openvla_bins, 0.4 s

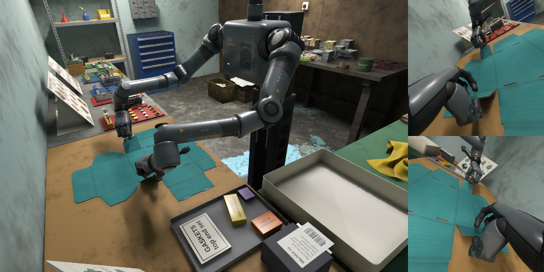R -354 13 1110, 16 93 32, 11 31 -95, 10, tips 18 28 106, 26 65 109, 6 44 75, -13 40 67. L -191 149 857, -6 74 66, 79 45 -43, 6, tips 19 -31 104, 26 -65 109, 6 -44 75, -13 -40 67. Base. Camera 597, -5 -86 -50

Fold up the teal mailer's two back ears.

137 122 102 89 135 126 8 128 128 128 128 128 128 128 128 128 128 128 128 116 105 136 153 107 152 16 127 130 130 128 128 128 128 128 128 128 128 128 128 128 128
